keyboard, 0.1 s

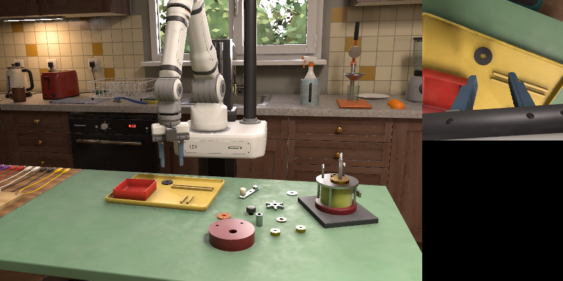R -129 358 1177, 0 100 0, 99 0 17, 46. Base. Camera 438, -1 24 97, 100 2 0

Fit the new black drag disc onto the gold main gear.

> a4 f1 w7
